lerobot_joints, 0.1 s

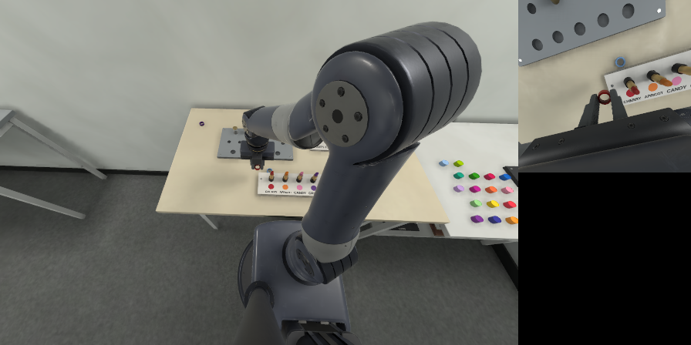R joints -30 21 108 1 51 30, 360 176 104, 0 1 -100, 0 -100 -1, 23. Torso joints 505. Base. Camera 7 157 664, 50 2 -87, 4 -100 0
{"j1.pos": -30.0, "j2.pos": 20.9, "j3.pos": 107.7, "j4.pos": 0.5, "j5.pos": 51.1, "j6.pos": 29.8, "grip.pos": 21, "t1.pos": 505.1, "forward.pos": 0.0, "left.pos": 0.0, "turn_left.pos": 0.0}

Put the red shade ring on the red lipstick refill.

{"j1.pos": -24.5, "j2.pos": 16.0, "j3.pos": 111.5, "j4.pos": 0.1, "j5.pos": 52.6, "j6.pos": 24.5, "grip.pos": 0, "t1.pos": 505.0, "forward.pos": 0.0, "left.pos": -0.1, "turn_left.pos": 0.0}
